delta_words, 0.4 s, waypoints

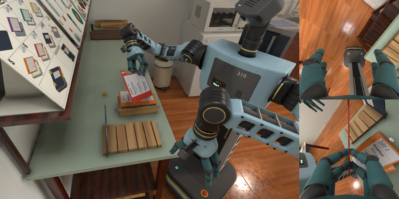R -22 448 762, 31 67 -67, -78 59 23, 0, tips 19 -6 130, 19 6 131, -19 6 131, -19 -6 131. L 156 467 299, 0 100 0, -67 0 74, 112, tips 19 66 131, 19 -66 131, -19 -66 131, -19 66 131. Base. Camera 1449, 4 62 78, 100 -6 0

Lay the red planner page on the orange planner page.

R right 16 down 40 away 41 tipnear 15 cw 21 tipright 24t500520488i500471480m500471480r500529480 L right 0 B500500500
